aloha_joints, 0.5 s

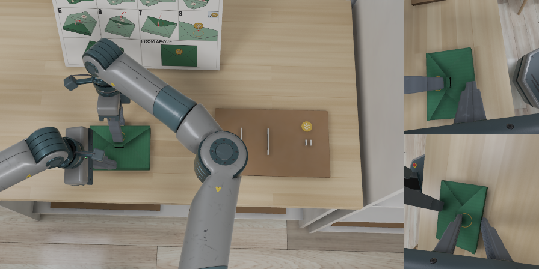R joints 80 35 -79 70 -83 103 -34, 652 -275 38, -32 11 -94, 88 -33 -34, 42. L joints 84 -2 -92 78 -89 68 -30, 571 -226 36, -5 -35 -94, -95 32 -7, 0. Torso joints 606. Base. Camera 219 -338 1335, 26 -10 -96, -35 -94 0
[1.472, -0.037, -1.599, 1.369, -1.551, 1.185, -0.521, 0.00, 1.389, 0.619, -1.381, 1.219, -1.457, 1.802, -0.599, 0.33, 0.606, 0.000, 0.000, 0.000]

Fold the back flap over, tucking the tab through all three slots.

[1.464, -0.040, -1.605, 1.362, -1.556, 1.181, -0.524, 0.00, 1.383, 0.616, -1.382, 1.210, -1.460, 1.797, -0.606, 0.33, 0.605, 0.000, 0.000, 0.000]
